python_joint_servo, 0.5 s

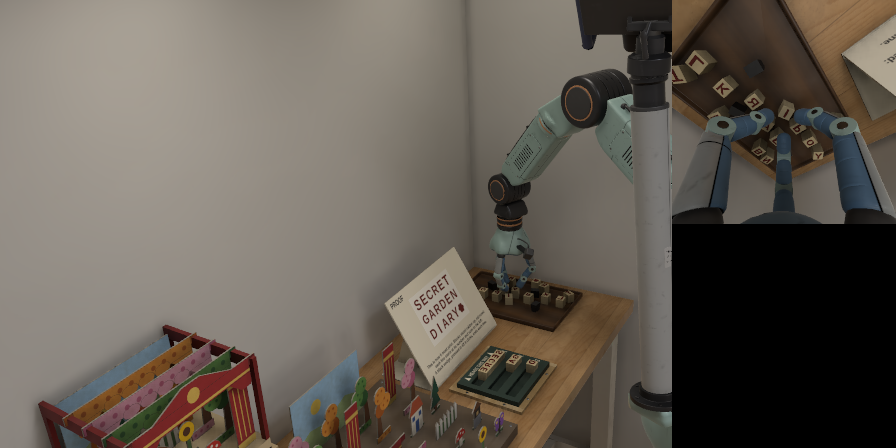R joints -6 40 94 -1 39 -46, 518 60 63, -1 1 -100, 61 79 0, 28, tips 0 -22 147, 19 11 147, -19 11 146. Torso joints 287. Base. Camera -822 1017 943, 86 -33 -39, -40 -91 -10
arm.servo_j([-0.108, 0.694, 1.649, -0.011, 0.679, -0.797])
arm.gripper.move(0.028)
arm.move_thumb(0.000, -0.022, 0.147)
arm.move_index(0.019, 0.011, 0.147)
arm.move_middle(-0.019, 0.011, 0.146)
torso.move(0.287)
base.move(0.000, 0.000, 0.000)

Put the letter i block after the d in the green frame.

arm.servo_j([-0.109, 0.724, 1.647, -0.013, 0.650, -0.798])
arm.gripper.move(0.027)
